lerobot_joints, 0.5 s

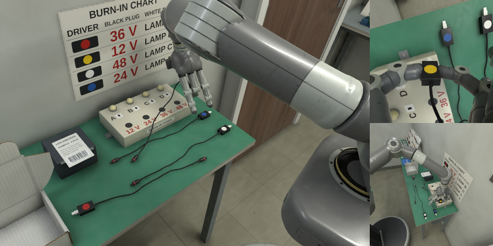R joints -23 69 -61 83 27 77 144, 636 -186 102, -16 -16 -98, -87 48 6, 20, tips 0 -24 157, 30 98 175, 0 19 160, -30 103 173. Torso joints 789. Base. Camera 137 560 754, 42 -61 -67, -78 -62 8
{"j1.pos": -22.5, "j2.pos": 68.9, "j3.pos": -60.6, "j4.pos": 82.9, "j5.pos": 27.1, "j6.pos": 77.5, "j7.pos": 143.6, "grip.pos": 13, "thumb_x.pos": 0.0, "thumb_y.pos": -24.3, "thumb_z.pos": 157.3, "index_x.pos": 30.3, "index_y.pos": 97.8, "index_z.pos": 175.0, "middle_x.pos": 0.0, "middle_y.pos": 18.7, "middle_z.pos": 159.6, "ring_x.pos": -30.3, "ring_y.pos": 103.0, "ring_z.pos": 173.4, "t1.pos": 789.3, "forward.pos": 0.0, "left.pos": 0.0, "turn_left.pos": 0.0}

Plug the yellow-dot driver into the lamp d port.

{"j1.pos": -9.2, "j2.pos": 70.0, "j3.pos": -49.8, "j4.pos": 64.3, "j5.pos": 26.8, "j6.pos": 85.1, "j7.pos": 127.9, "grip.pos": 3, "thumb_x.pos": 0.0, "thumb_y.pos": -12.7, "thumb_z.pos": 151.4, "index_x.pos": 30.3, "index_y.pos": 94.4, "index_z.pos": 176.0, "middle_x.pos": 0.0, "middle_y.pos": -0.2, "middle_z.pos": 149.7, "ring_x.pos": -30.3, "ring_y.pos": 107.6, "ring_z.pos": 170.4, "t1.pos": 789.3, "forward.pos": 0.1, "left.pos": 0.0, "turn_left.pos": 0.0}
